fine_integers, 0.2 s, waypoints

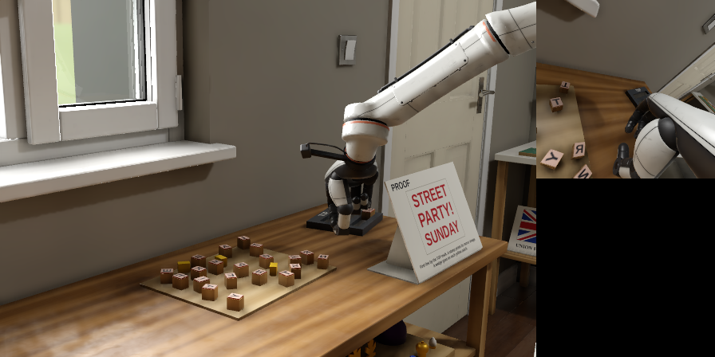R 606 -108 808, 1 -1 -100, 48 -88 1, 12, tips 24 43 155, 25 90 156, 9 62 105, -14 57 94, -30 55 84. Base. Camera 179 1162 1218, 42 -88 -21, -90 -43 1
60611,-10766,80844,30366,7677,192,1189,2440,4280,15455,2458,9031,15627,900,6166,10543,-1404,5708,9352,-3026,5519,8442,0,0,0

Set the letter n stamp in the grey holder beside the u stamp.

60186,-4952,80369,31005,5015,-60,1225,2447,4287,15454,2420,9025,15612,889,6171,10559,-1414,5731,9323,-2990,5591,8376,0,-7,0
